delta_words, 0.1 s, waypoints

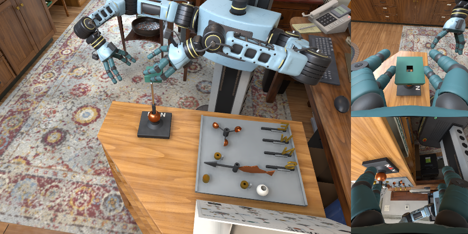R -217 666 850, 61 76 -21, 33 0 94, 112, tips 19 -66 131, 19 66 131, -19 66 131, -19 -66 131. L -72 501 653, -84 54 6, 7 0 100, 68, tips 18 42 131, 19 -42 131, -19 -33 133, -19 35 133. Base. Camera 1584, 1 75 66, 100 -1 0

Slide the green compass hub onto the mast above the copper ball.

R right 1 tipaway 0i500500500m500500500r500500500 L left 10 down 22 near 1 tipaway 0 open 1t500500500i500501500m500514498r500486498 B500500500
